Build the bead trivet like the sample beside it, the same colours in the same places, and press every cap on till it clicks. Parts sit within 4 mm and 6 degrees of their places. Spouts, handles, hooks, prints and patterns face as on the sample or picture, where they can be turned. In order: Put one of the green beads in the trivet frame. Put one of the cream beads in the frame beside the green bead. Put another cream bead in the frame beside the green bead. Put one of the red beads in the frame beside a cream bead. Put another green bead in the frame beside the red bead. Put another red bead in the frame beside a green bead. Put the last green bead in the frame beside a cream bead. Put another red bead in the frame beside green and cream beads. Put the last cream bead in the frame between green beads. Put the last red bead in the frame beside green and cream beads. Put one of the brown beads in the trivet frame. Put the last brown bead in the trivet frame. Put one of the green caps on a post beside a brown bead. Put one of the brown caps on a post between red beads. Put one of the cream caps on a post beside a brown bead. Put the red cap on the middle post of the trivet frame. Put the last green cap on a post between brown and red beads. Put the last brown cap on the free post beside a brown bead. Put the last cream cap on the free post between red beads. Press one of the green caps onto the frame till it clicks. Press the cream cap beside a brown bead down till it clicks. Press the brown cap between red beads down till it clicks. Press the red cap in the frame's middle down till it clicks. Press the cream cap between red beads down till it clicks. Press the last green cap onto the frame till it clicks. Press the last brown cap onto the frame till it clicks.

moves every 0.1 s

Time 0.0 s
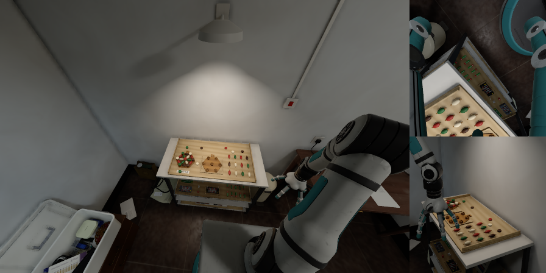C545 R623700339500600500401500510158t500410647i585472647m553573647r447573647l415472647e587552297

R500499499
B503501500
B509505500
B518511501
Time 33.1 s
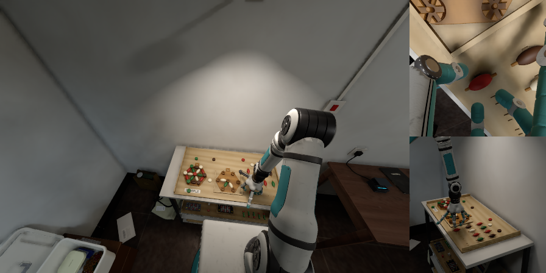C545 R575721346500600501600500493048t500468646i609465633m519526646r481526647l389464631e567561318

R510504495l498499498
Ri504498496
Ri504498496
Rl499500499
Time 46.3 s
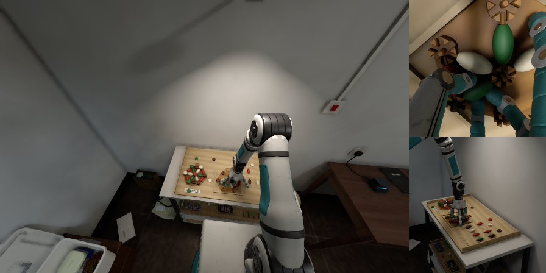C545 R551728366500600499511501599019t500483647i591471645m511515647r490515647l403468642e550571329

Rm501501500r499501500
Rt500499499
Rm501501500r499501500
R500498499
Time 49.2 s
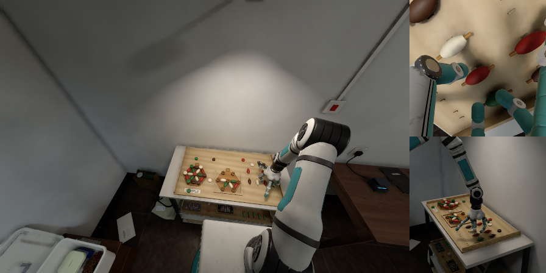C545 R608722363500600500599500489047t500468646i609465633m519526646r482526647l388464629e584570320

R500515499t500508500m495493500r505493500
R500516499t500510500i503499497m494491500r506491500
R500513499t500511500m493491500r507490500
R499508499t500504500m498497500r501499500
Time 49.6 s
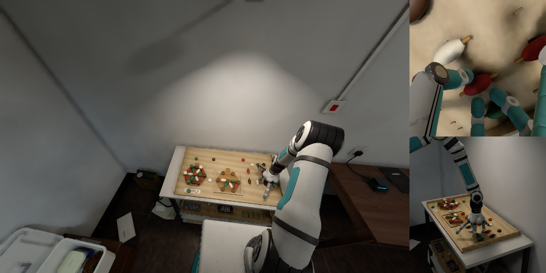C545 R608729363500600500599500489026t500479647i610464631m513518647r488517647l388464629e586575322

R499504499t500504498i501500499m497496498r503496498l501500502
Rt500501500i502499498m499498500r501498500l499500500
Rt500504500m498496500r503496500
Rt500498501r500500501
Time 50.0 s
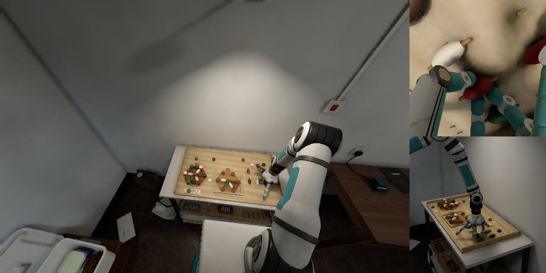C545 R608730363500600500599500489020t500482647i610464631m511515647r490515647l387463629e586576323

R500500499t500502498i502500498m499498498r502497498l501500501
Rt500507496i499501501m497496497r504494496l503501502
Rt500511494i495502504m495494495r505492494l506502505
Ri494502505r505493495l506502505
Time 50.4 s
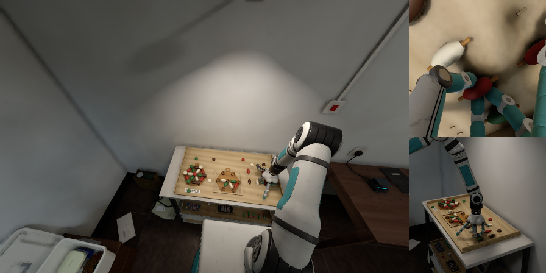C545 R608730363500600500599500489017t500483646i608465634m510514646r491513646l391465632e586576323

R499499499i494502504m495493496l506502505
Ri497501502l506502505
Ri499500501l506502504
Rl506502504
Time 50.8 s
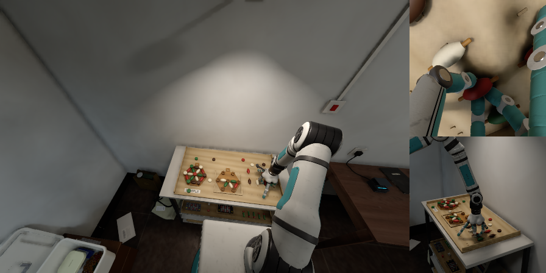C545 R607730363500600500599500489017t500483645i598468641m510514646r491513646l398467638e586576323

Ri502499499m496493496l507502504
R500494499l507502504
R500485499l506502504
R495479500500499500500l506502503
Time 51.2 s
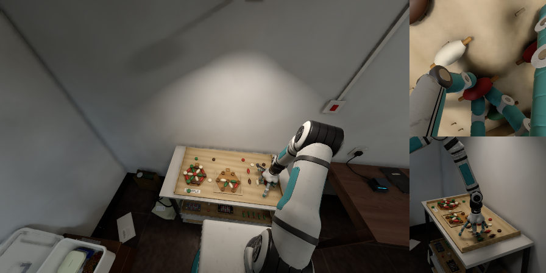C545 R607729363500600500599500489017t500483645i599468640m510513646r491513646l405469642e585574322

R487477502500496500500
R476480505500493500500
R464486507500490500500
R455492508500487500500i499500500r504492496l501500500
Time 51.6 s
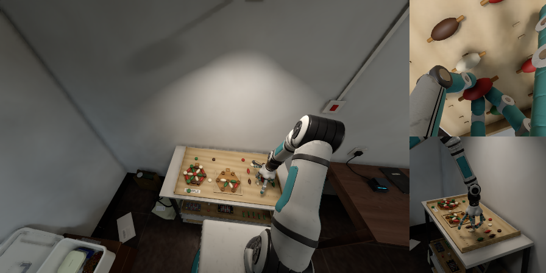C545 R600720365500600500600500497017t500483645i600467640m510513646r491513646l410471645e578567320

R449495509500485500500
R447497509500484500500i498501501
R447499509500484500500i495502503
R449502509500485501500
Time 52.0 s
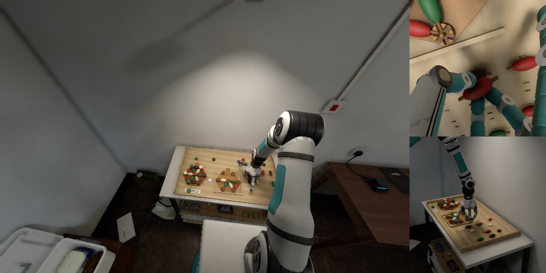C545 R578718369501600500598499520017t500483645i598468641m510513646r491513646l411471645e564565323

R452505508500486501500
R461506506500489501500i497501501r504492496
R472506505500492501500
R484504503501495501500i498501501
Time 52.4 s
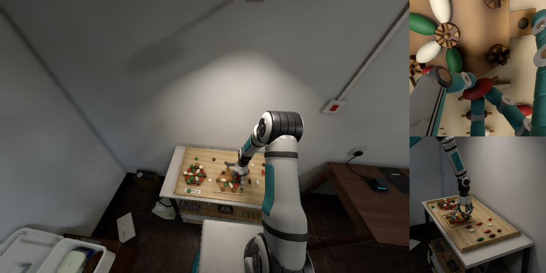C545 R558721373501600500592500539017t500483645i592470644m510513646r490513646l411471645e554567326

R494501500i497501501
hold
R501499499500500500500
hold
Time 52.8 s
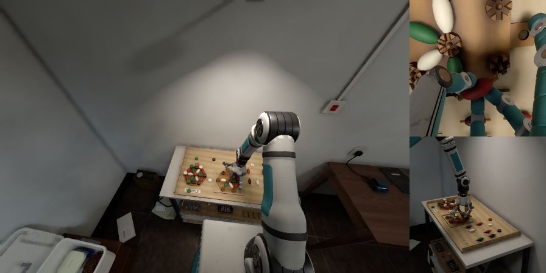C545 R556721373500600500591500541017t500483645i589471645m510513646r490513646l411471645e553568327

hold
R502506500
R503512500
R503513500
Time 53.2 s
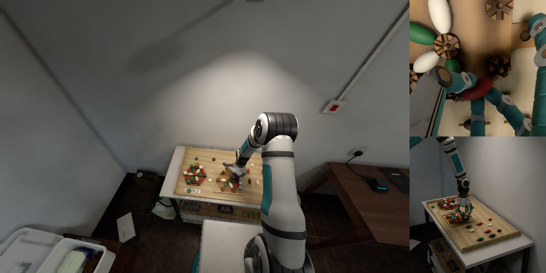C545 R556724373500600500591500541017t500483645i589471645m510513646r490513646l411471645e554570328

R502511499
R501507499
R500504499
R500502499
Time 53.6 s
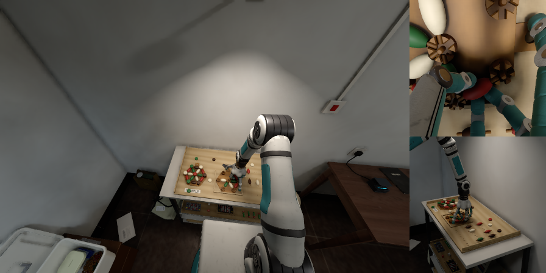C545 R556728373500600500591500541017t500483645i589471645m510513646r490513646l411471645e554573330

R501500499
hold
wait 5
R501498499
hold
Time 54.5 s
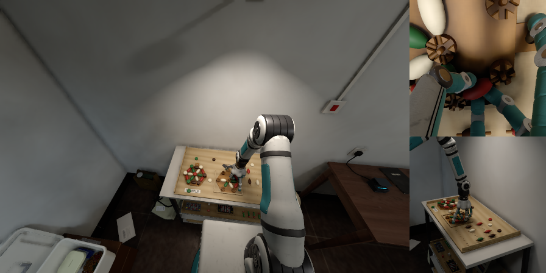C545 R556728373500600500591500541017t500483645i589471645m510513646r490513646l411471645e554573330

hold
hold
R501500500t500505498m498497498r502496498
Rt500499500m500499500r500499500
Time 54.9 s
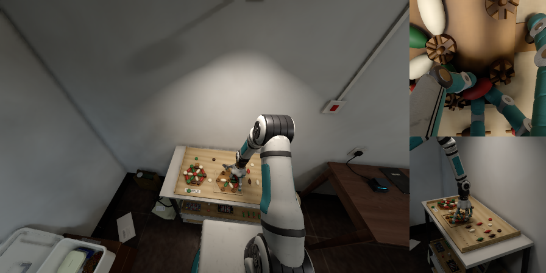C545 R557728373500600500591500541018t500483646i589471645m510514646r490513646l411471645e554573330

R501500499m500501500r500501500
Rm501501500r499501500
Rt500500499
Ri502499499r499501500l498500499
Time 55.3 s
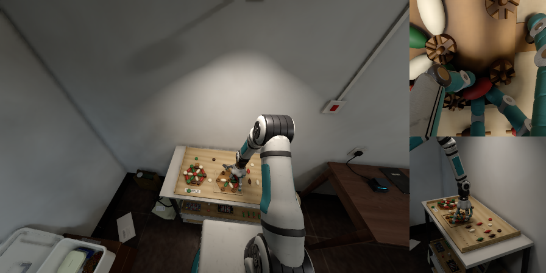C545 R557728373500600500591500541021t500481646i589471645m511515646r490515647l411471645e554573330

hold
hold
R501490499t500497500m502503500r498503500
R502480499t500493501i509497495m504506500r495507500l491497495
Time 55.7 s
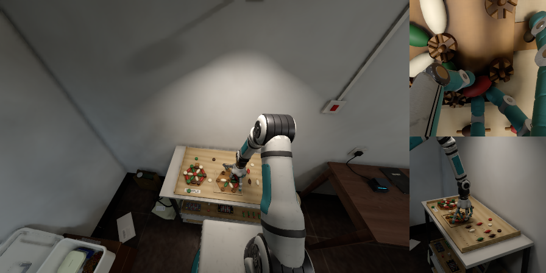C545 R557726373500600500591500541024t500479645i591470644m512516646r488516646l409471644e554572329

R508478498500502500500t500489501i513496492m507509501r493509500l488496493
R516481496500504500500t500490501i513496492m506509501r494508500l484494490
R527487494500506500500i511497493l487495491
R536491493500508500500i508497494m502503500r498503500l491497493
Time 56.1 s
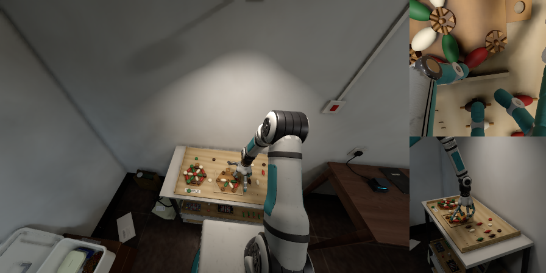C545 R563719372500600500593500536045t500469647i605466635m518525647r482524646l393465634e558566325

R542495492500510500500i507498494l495498495
R546497491500510500500l497499497
R547498490500511500500
R547499491500511500500
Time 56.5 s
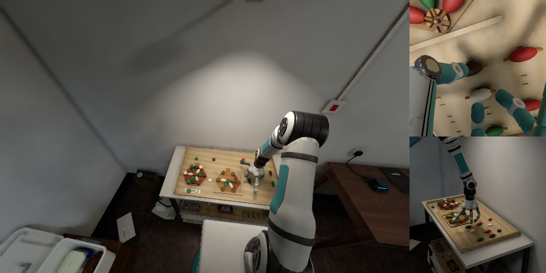C545 R582718369500600500598500521048t500468647i612464630m518526647r481526646l388463630e569565322

R547499491500511500500l499500499
R547499491500511500500
R547500490500511499500
R546501491500510499500
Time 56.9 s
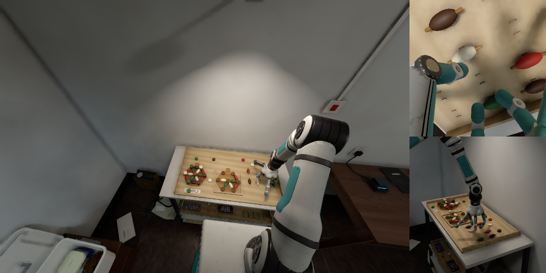C545 R605718365500600500600500502048t500468647i612464630m518526647r481526646l387463629e580567319

R542504491500509500500
R538507492500509500500
R530507494500507499500
R520507496500505499500
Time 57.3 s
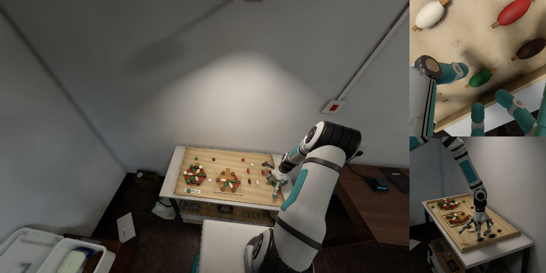C545 R619721362499600500600501491048t500468647i612464629m518526647r481526646l387463629e590572317

R509504498
hold
R500498499
R500498499500500500500
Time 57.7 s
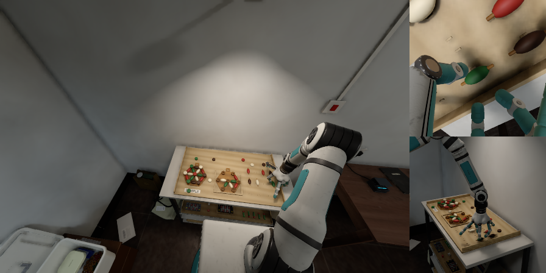C545 R622722362500600500599500489048t500468647i612464629m518526647r481526646l387463629e591573317

hold
R499501499t500502500m499499500r501499500
R498508499t500505500m497496500r503496500
R498515499t500508500m495493500r505493500
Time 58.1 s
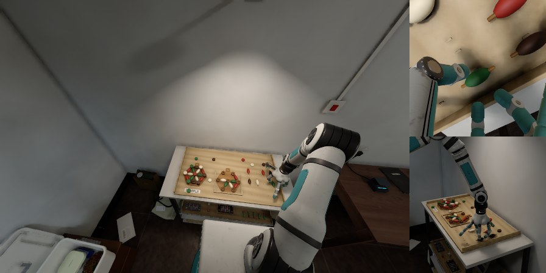C545 R621724362500600500599500489042t500471647i612464629m517524647r483524647l387463629e592574318

R499517499t500510500m494491500r506491500
R499514499t500511500m493490500r507491500
R499508499t500503499m499498499r501499499
R499504499t500505498i498500502m497496498r503496498l502501502
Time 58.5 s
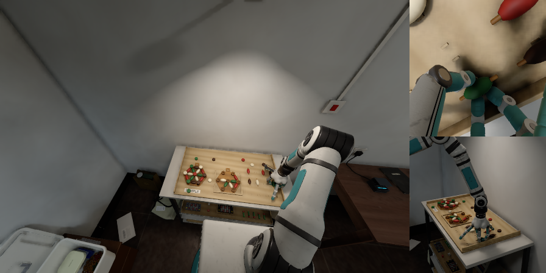C545 R621730362500600500599500489023t500481646i612464630m511516646r488516646l387463629e593578320

Rt500502500i501500500m498498500r502498500l500500501
Rt500503501m498497501r502497501
Rt500499500m501500500r499501500
Rt500503498i499500500m499497498r501498498l501500501
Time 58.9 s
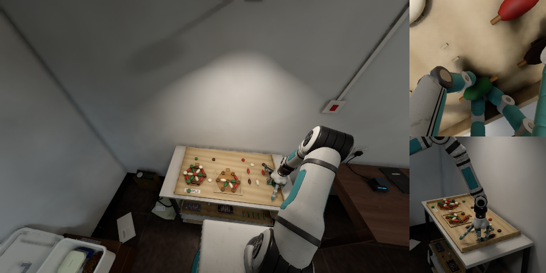C545 R621730362500600500599500489021t500482647i611464631m511515647r489515646l389464631e593579320

Rt500507495i497501503m496494495r503495496l503501503
Rt500510495i494501505m495493495r505493496l506502505
Ri494502505l508503506
Ri494502505l507502505
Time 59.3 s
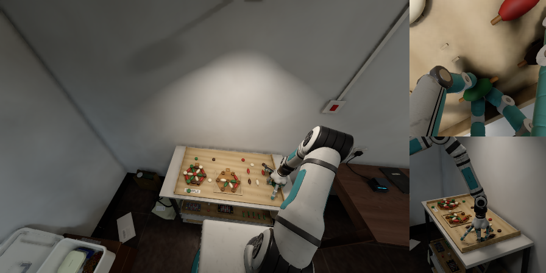C545 R621730362500600500599500489017t500484645i605466636m510514645r490514645l396466636e593579320

Ri495502504l506502505
Ri496501503l506502504
Rl506502504
Rl502501501
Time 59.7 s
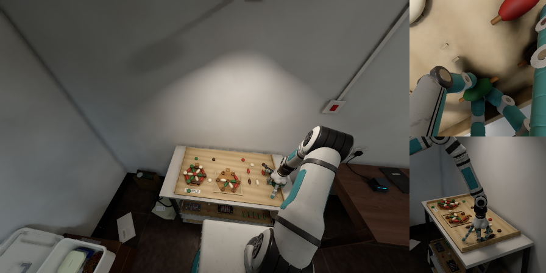C545 R621730362500600500599500489017t500484645i601467639m510514645r490514645l403469642e593579320

R499494500
R499485499
R495478500500499500500
R487477501500498500500
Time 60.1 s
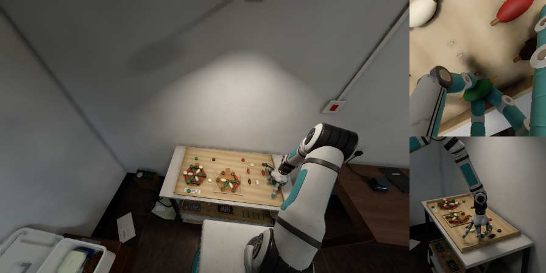C545 R620725362500600500599500490017t500484645i600467640m510514645r490514645l406470644e591575318

R476481503500496500500
R466486505500494500500
R457491507500492500500
R451495507500491500500
